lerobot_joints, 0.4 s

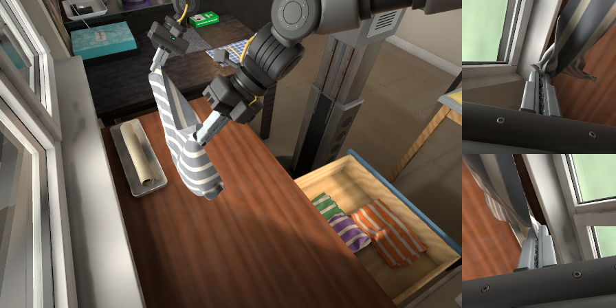R joints 75 29 -72 109 -83 -48 76, 622 -151 1171, 67 11 -74, 74 -18 64, 2. L joints 115 40 -125 111 -42 -23 65, 642 249 1231, 65 -14 -74, -75 -4 -66, 3. Torso joints 940. Camera 783 602 1606, -32 -57 -76, -86 51 -1
{"right_j1.pos": 75.2, "right_j2.pos": 28.8, "right_j3.pos": -72.3, "right_j4.pos": 108.6, "right_j5.pos": -83.2, "right_j6.pos": -47.7, "right_j7.pos": 76.2, "right_grip.pos": 2, "left_j1.pos": 115.4, "left_j2.pos": 39.5, "left_j3.pos": -125.3, "left_j4.pos": 111.2, "left_j5.pos": -42.0, "left_j6.pos": -23.3, "left_j7.pos": 64.6, "left_grip.pos": 3, "t1.pos": 940.0}

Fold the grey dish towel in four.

{"right_j1.pos": 81.7, "right_j2.pos": 26.7, "right_j3.pos": -77.4, "right_j4.pos": 106.0, "right_j5.pos": -84.2, "right_j6.pos": -42.7, "right_j7.pos": 73.4, "right_grip.pos": 4, "left_j1.pos": 108.9, "left_j2.pos": 43.3, "left_j3.pos": -122.6, "left_j4.pos": 107.6, "left_j5.pos": -38.8, "left_j6.pos": -20.6, "left_j7.pos": 53.8, "left_grip.pos": 0, "t1.pos": 939.2}
